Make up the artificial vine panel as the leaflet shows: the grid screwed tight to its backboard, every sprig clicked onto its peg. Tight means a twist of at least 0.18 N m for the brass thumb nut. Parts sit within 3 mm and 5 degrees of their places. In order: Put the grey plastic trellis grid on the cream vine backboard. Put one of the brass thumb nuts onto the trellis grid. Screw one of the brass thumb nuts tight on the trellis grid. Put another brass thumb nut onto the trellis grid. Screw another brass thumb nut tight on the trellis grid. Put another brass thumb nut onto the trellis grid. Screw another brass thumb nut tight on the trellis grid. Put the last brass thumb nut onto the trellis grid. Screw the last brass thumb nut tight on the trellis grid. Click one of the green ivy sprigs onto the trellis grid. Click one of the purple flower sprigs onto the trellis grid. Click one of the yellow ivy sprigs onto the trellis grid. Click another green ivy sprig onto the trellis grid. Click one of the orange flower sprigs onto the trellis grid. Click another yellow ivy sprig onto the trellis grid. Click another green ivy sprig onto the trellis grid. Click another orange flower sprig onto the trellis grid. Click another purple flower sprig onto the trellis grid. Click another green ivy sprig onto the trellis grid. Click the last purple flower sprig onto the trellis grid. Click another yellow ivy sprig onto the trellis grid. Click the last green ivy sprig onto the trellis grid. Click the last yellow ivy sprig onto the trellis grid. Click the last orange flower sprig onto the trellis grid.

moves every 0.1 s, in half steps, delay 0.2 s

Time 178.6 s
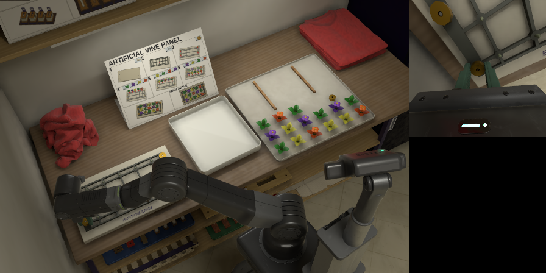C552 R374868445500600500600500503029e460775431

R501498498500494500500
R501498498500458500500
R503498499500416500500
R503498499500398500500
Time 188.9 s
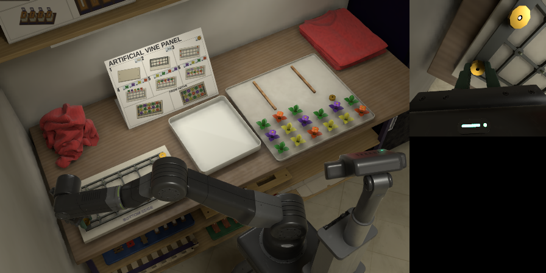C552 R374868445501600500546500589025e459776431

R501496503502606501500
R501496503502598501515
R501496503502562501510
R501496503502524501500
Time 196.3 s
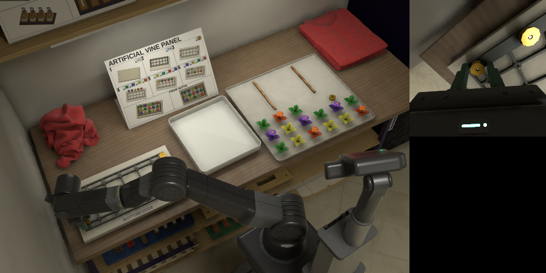C552 R374867446500600500495500600035e459776431

R503498499500394500500
R503498499500396500500
R503498499500396500500
R503498499500394500500
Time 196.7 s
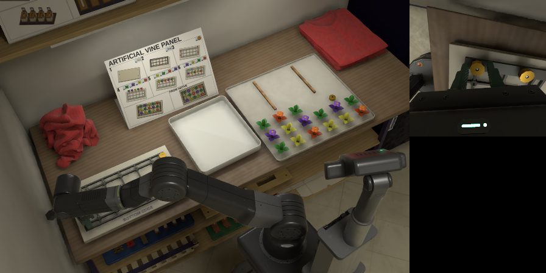C552 R374867446500600500426500567035e459776431

R502498501500394500500
R502498501500394500500
R504498502500394500500
R504498500500394500500
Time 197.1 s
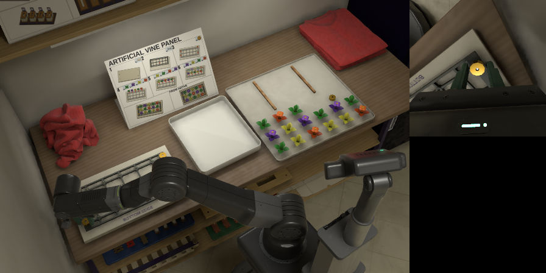C552 R374868446500600500400500496035e459776431

R503496499500402500500
R501496498500438500500
R503498499500476500500
hold
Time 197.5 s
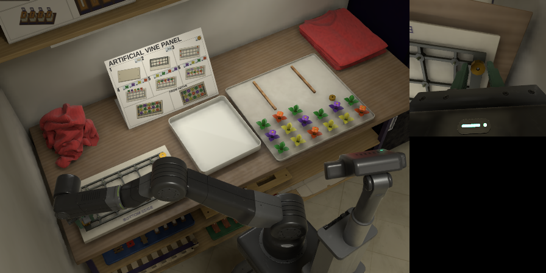C552 R374867446500600500428501430035e459776431

R503498499499500502484
hold
hold
hold
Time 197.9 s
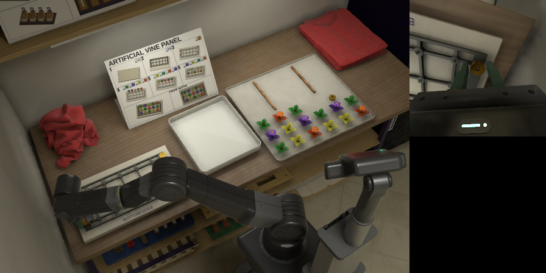C552 R374868446500600500432500427035e460776431

hold
hold
R502498501500544500500
R502498501500588500500
R502498501500606500500
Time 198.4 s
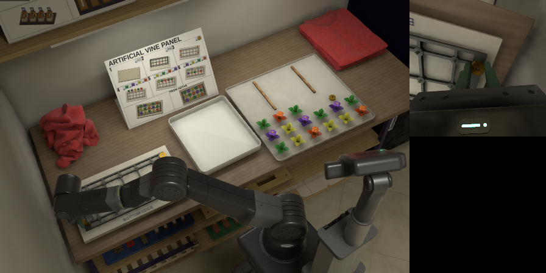C552 R374868445500600500429500429025e460775431

R502498501500606500500
R502498501500606500500
R502498501500606500500
R502498501500606500500
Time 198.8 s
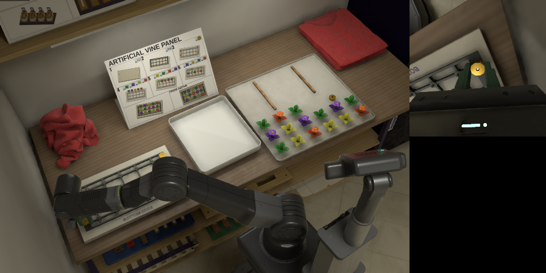C552 R374868446500600500400500499025e460775431

R502498501500606500500
R502498501500606500500
R502498501500606500500
R502498501500606500500
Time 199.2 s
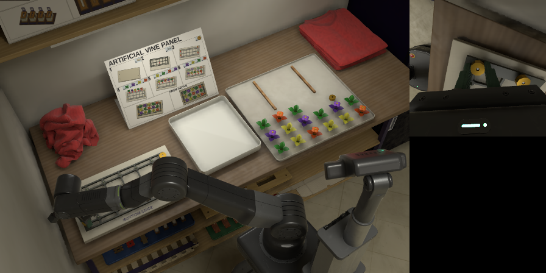C552 R374868446500600500428500570025e460775431

R502496501500606500500
R502496501500606500500
R502496501500606500500
R502496501500606500500
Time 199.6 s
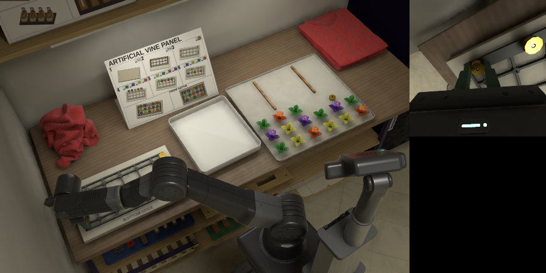C552 R374868445500600500499500600025e460775431

R502496501502606501500
R502496501502606501500
R502496501500606500500
R502496501500606500500
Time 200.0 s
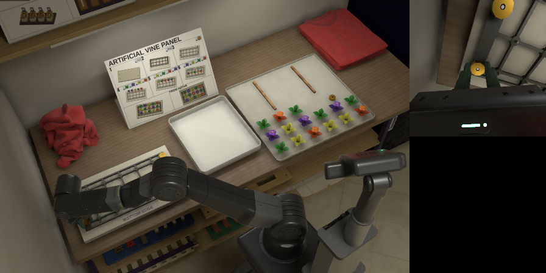C552 R374868445500600500570500572025e460775431

R502496501500598500514
R502496501500562500510
R502496501500524500500
hold
